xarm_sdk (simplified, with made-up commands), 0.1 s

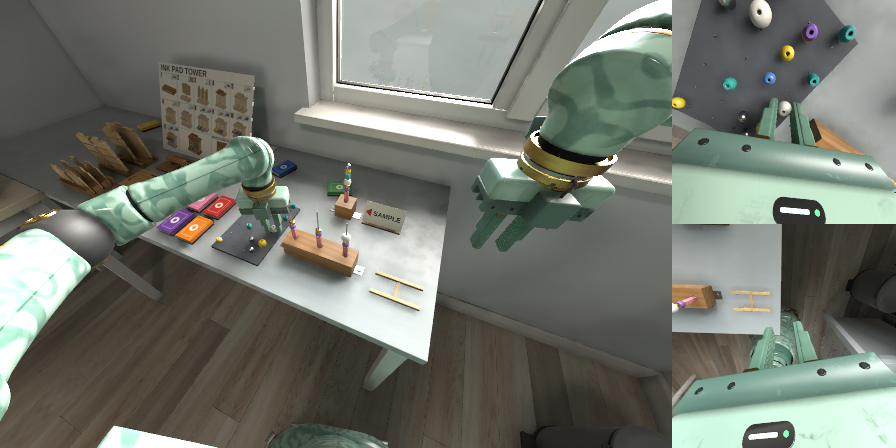R 440 -188 212, 0 1 -100, 0 -100 -1, 26. L 568 230 28, 1 0 -100, 17 -98 1, 19. Base. Camera 206 11 475, 66 9 -74, 14 -99 0
right.set_servo_cartesian([439.6, -187.6, 212.0, -179.7, 0.2, -0.1])
right.set_gripper_position(205)
left.set_servo_cartesian([567.8, 230.2, 27.6, 179.7, -0.4, 10.0])
left.set_gripper_position(145)
base.move(0.0, 0.0, 0.0)

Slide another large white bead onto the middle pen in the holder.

right.set_servo_cartesian([439.6, -187.8, 212.1, -179.7, 0.2, -0.1])
left.set_servo_cartesian([567.2, 227.5, 62.0, 179.7, -0.5, 10.0])
left.set_gripper_position(114)
